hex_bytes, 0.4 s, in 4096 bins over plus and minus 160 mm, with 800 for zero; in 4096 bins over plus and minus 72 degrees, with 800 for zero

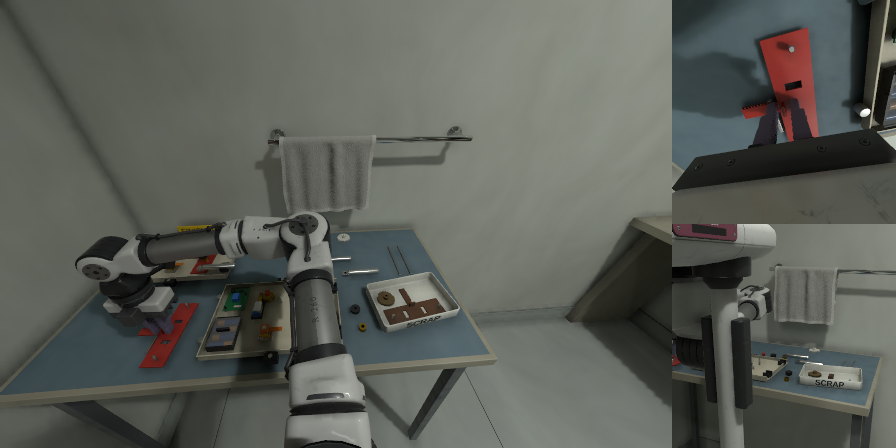R -415 506 304, 0 100 0, 100 0 2, 19. Base. Camera 519, 0 56 83, 100 0 0

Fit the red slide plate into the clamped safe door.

800800800800800800FEC800800800
